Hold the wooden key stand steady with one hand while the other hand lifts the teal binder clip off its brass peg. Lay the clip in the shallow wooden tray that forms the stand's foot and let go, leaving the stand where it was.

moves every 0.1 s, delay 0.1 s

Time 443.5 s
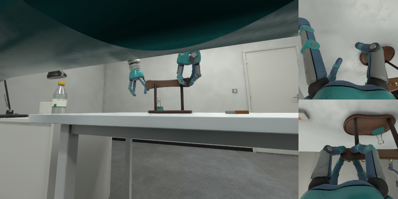C493 R539470357512580558443458570023t500481622i520500619m500518622r482500622e585429275 L488475395519596520585474546049t500531623i595500610m500468623r404500609e447445323

Rt500488501i512500504m500512501r488500501
Rt500496501
Ri501500502
Ri498500500
Ri498500500
Ri498500500
hold
R500498499t500496500i504500500m500504500r496500500 L499498499501500500500t500505500m500495500
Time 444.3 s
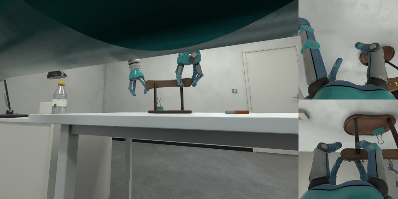C493 R539470357512580558443458570046t500470623i530500623m500530623r470500623e585429275 L488475395519596520585474546049t500531623i595500610m500468623r404500609e447445323

R499494496t500487500i512500500m500513500r487500500 L496496500t500513500m500487500
R498488492t500486500i514500500m500514500r486500500 L491494500501499500500
R498484489 L486492500m500491500
R497482487e499490491 L482490500502500500500
R496476483e498487488 L482490501502500499500
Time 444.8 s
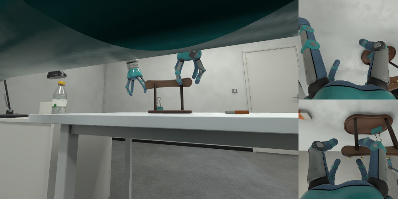C493 R539465353512580558443458570072t500457623i543500623m500543623r458500623e585426272 L483473396519596521585473546073t500543623i595500610m500457623r404500609e441443322

R495468478e499486485 L481490501502500499500
R495465475e500488487 L481490500
R495466475e502493492 L482490500502499500500
R496473480e502498498 L486492500
R497481487e502502501 L490494500
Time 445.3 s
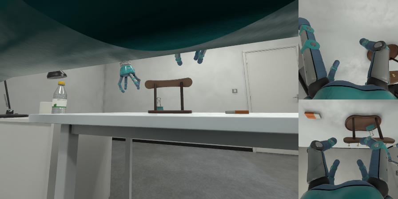C493 R536449342512580558443458570075t500456623i544500623m500544623r456500623e585421266 L474468397519595525584471545074t500544623i595500610m500456623r404500609e434440321

R499490494 L495497501
L498497500
hold
hold
hold
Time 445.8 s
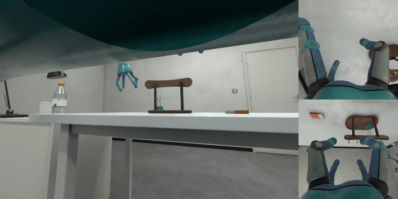C493 R536446339512581558443458570075t500456623i544500623m500544623r456500623e585421267 L472467397519595525584471545074t500544623i595500610m500456623r404500609e434440321

hold
hold
hold
hold
hold
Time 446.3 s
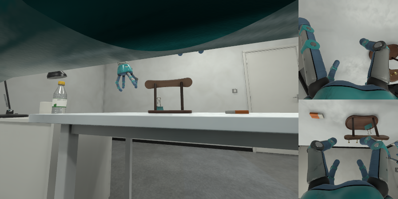C493 R536446339512581558443458570075t500456623i544500623m500544623r456500623e585421267 L472467397519595525584471545074t500544623i595500610m500456623r404500609e434440321

hold
hold
hold
hold
hold
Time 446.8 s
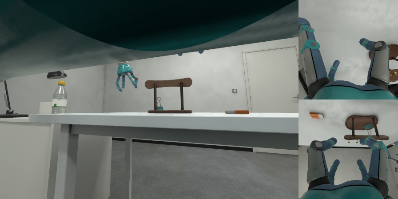C493 R536446339512581558443458570075t500456623i544500623m500544623r456500623e585421267 L472467397519595525584471545074t500544623i595500610m500456623r404500609e434440321

done
